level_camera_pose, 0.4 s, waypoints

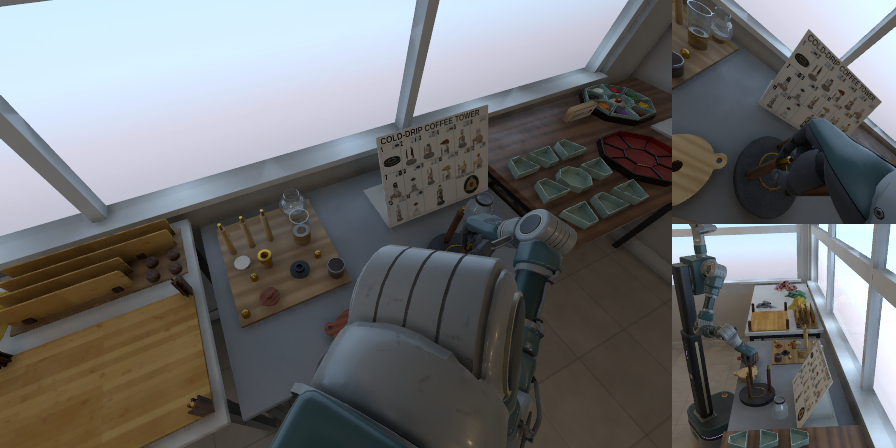R 334 637 406, 0 100 0, -32 0 95, 8, tips 15 29 125, 16 59 126, 7 45 70, -10 42 62, -22 40 56. Base. Head -61 53. Camera 804, 0 80 60, 100 0 0
R583659352500600500468500595008t500500500i500500500m500500500r500500500l500500500 B500500500 E500500

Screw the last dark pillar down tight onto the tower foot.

R583659352501600500469500595012t490499499i509502499m500500499 E501500
